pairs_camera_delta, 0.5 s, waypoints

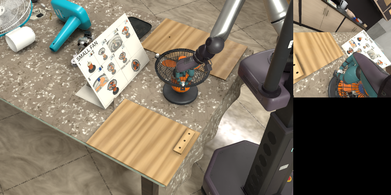R 162 -69 1655, 1 67 74, -100 -4 4, 3, tips 17 34 125, 16 59 126, 7 45 65, -10 42 58, -21 41 52. Base. Camera 1391, -1 -68 -74

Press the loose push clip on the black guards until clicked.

position x=+0 y=+9 z=+10 grip=-3 thumb thumb_x=+1 thumb_y=+9 thumb_z=-3 index index_x=+1 index_y=-8 index_z=-2 middle middle_x=+0 middle_y=+0 middle_z=+0 ring ring_x=-1 ring_y=-1 ring_z=+1 little little_x=+0 little_y=+0 little_z=+0 | base forward=+0 left=+0 turn_left=+0.0
